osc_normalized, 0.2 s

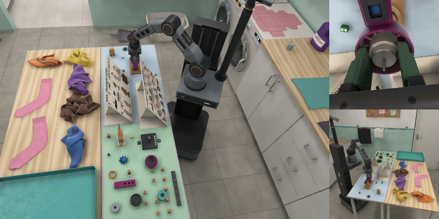R -41 -497 144, 0 -1 -100, -45 89 0, 38. Base. Camera 1155 18 1347, -55 -11 -83, -29 95 7

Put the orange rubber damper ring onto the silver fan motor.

[0.000, 0.000, 0.000, 0.000, 0.000, 0.000, 0.02, 0.000, 0.000, 0.000]
